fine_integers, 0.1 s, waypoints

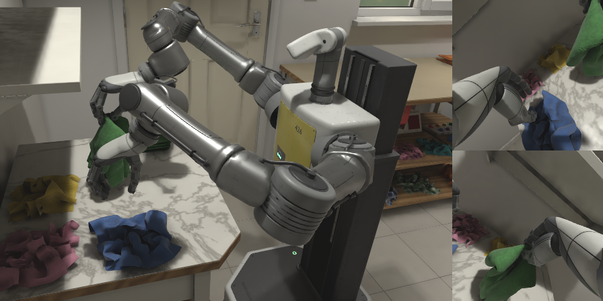R 637 -81 1012, 38 -1 -93, 93 0 38, 0, tips 18 48 132, 25 63 136, 6 62 134, -11 58 131. L 632 138 944, 0 0 -100, -98 18 0, 39, tips 14 -23 134, 25 -78 135, 7 -78 135, -12 -79 132. Base. Camera 657 901 1457, -30 -82 -49, -95 31 5
63696,-8121,101239,20138,20021,3887,0,1830,4805,13223,2465,6255,13570,601,6177,13419,-1097,5757,13142,63165,13811,94377,20104,-24089,19,3883,1405,-2312,13420,2458,-7792,13536,654,-7838,13516,-1156,-7861,13152,0,0,0

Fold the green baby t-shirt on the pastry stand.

62716,-7364,98557,20116,20031,3914,0,1932,6418,12517,2336,4973,13118,591,5852,13225,-1098,5750,13144,63164,13724,94388,19993,-24076,-127,3867,1433,-2284,13424,2455,-7798,13534,650,-7787,13512,-1153,-7867,13148,-6,-1,0
